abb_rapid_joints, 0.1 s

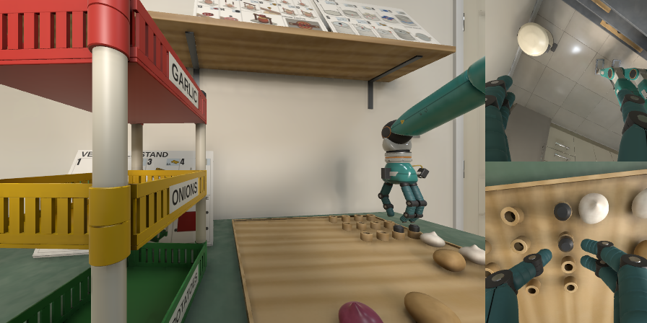R joints 99 101 -121 57 -56 71 -2, 343 -724 939, -1 -1 -100, -85 53 1, 36, tips 0 -27 145, 12 26 146, -12 26 146. L joints 99 134 -74 115 -66 101 -84, 234 522 1116, 0 0 -100, 0 -100 0, 126, tips 0 75 145, 12 -74 147, -12 -74 147. Torso joints 467. Base. Head -36 0. Camera 180 -53 1089, 81 -59 0, -59 -81 0
T_ROB_R: MoveAbsJ [99.1,101.3,-120.5,57.4,-55.8,71.4,-1.7], vmax, fine, tool0;
T_ROB_R: g_MoveTo 35.5;
T_ROB_R: Set_thumb [0.0,-26.7,145.4];
T_ROB_R: Set_index [11.5,26.2,146.4];
T_ROB_R: Set_middle [-11.5,25.7,146.0];
T_ROB_L: MoveAbsJ [99.3,134.2,-73.6,115.1,-65.7,100.9,-83.9], vmax, fine, tool0;
T_ROB_L: g_MoveTo 126.1;
T_ROB_L: Set_thumb [0.0,75.1,145.4];
T_ROB_L: Set_index [11.5,-74.0,146.6];
T_ROB_L: Set_middle [-11.5,-74.0,146.6];
Set_torso [466.6];
Set_base [0.0,0.0,0.0];
Set_head [-36.1,0.0];

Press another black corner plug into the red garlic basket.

T_ROB_R: MoveAbsJ [96.7,100.3,-120.7,57.5,-54.1,69.2,-2.5], vmax, fine, tool0;
T_ROB_R: g_MoveTo 35.8;
T_ROB_R: Set_thumb [0.0,-26.9,145.4];
T_ROB_R: Set_index [11.5,26.4,146.3];
T_ROB_R: Set_middle [-11.5,25.0,146.0];
T_ROB_L: MoveAbsJ [99.3,134.1,-73.6,115.1,-65.7,100.9,-83.8], vmax, fine, tool0;
Set_base [0.1,0.1,0.0];
